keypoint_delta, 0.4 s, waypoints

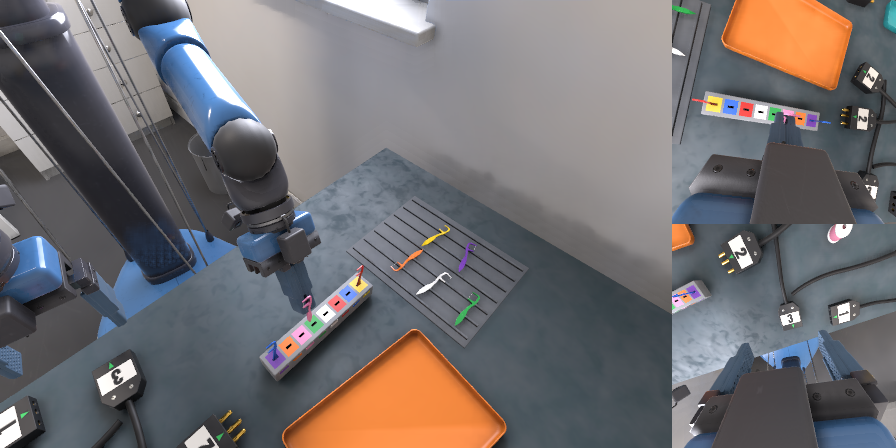R -299 370 157, 0 100 0, -84 0 -55, 94. L -53 458 245, 27 84 -47, -71 -16 -69, 3. Camera 547, -1 76 65, 100 1 0

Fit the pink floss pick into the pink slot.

R500500500 L487507487502499502496498496
